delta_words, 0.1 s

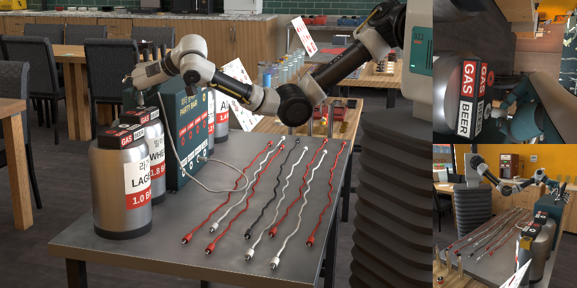R -211 335 1512, -29 68 68, -93 -3 -36, 2, tips 12 35 124, 16 60 125, 6 45 63, -10 43 56, -22 42 51. Base. Camera 630, 0 30 95, 100 0 0

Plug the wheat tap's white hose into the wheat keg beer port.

R right 1 down 11 away 2 tipnear 1 tipleft 1 close 2t504517494i503482493m500500500r500500500l501499501
